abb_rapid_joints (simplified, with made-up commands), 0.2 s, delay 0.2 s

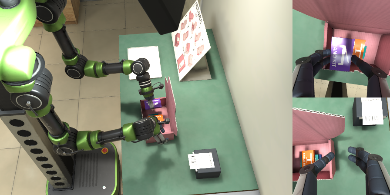R joints 2 -2 111 42 -88 81, 533 -153 137, 44 3 -90, 8 -100 0, 33, tips 0 -26 146, 12 25 146, -12 25 147. L joints -15 0 107 34 -84 110, 491 58 110, 17 2 -98, 9 -100 -1, 48, tips 0 33 145, 12 -33 146, -12 -33 146. Torso joints 698. Base. Camera 448 -878 1434, 1 59 -80, 100 -6 -3
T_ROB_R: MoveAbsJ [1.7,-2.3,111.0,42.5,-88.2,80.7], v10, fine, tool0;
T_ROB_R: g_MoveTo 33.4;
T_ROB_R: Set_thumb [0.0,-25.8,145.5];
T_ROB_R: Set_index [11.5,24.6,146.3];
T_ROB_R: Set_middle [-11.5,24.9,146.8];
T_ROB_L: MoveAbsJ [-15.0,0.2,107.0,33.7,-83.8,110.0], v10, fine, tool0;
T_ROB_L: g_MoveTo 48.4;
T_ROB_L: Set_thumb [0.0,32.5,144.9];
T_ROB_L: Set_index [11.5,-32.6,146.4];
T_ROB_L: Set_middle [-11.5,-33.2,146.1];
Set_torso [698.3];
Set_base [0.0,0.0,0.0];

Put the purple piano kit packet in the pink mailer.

T_ROB_R: MoveAbsJ [1.7,-2.4,111.1,42.6,-88.2,80.7], v10, fine, tool0;
T_ROB_R: g_MoveTo 33.7;
T_ROB_R: Set_thumb [0.0,-26.4,144.8];
T_ROB_R: Set_index [11.5,24.9,146.8];
T_ROB_R: Set_middle [-11.5,24.8,147.2];
T_ROB_L: MoveAbsJ [-21.7,4.4,94.0,33.6,-74.8,110.6], v300, fine, tool0;
T_ROB_L: g_MoveTo 33.4;
T_ROB_L: Set_thumb [0.0,20.5,142.6];
T_ROB_L: Set_index [11.5,-21.1,144.4];
T_ROB_L: Set_middle [-11.5,-23.9,144.7];
Set_base [0.0,0.1,0.0];
